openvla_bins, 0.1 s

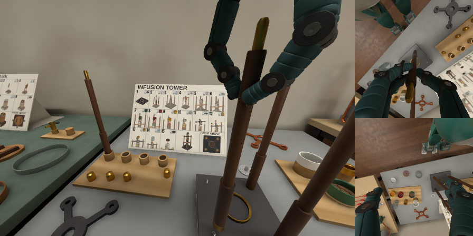R 329 -69 -69, 0 92 39, -96 -10 25, 126, tips 0 -75 146, 12 74 147, -12 74 147. L 74 -33 127, 3 93 36, -60 -27 75, 3, tips 0 11 144, 12 -10 146, -12 -8 145. Base. Head 15 23. Camera 1074, 0 -92 -39

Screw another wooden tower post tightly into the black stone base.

128 128 128 128 128 128 255 128 128 128 128 128 128 128 128 128 128 129 129 128 128 128 0 128 128 128 128 128 128 128 128 128 128 128 128 128 128
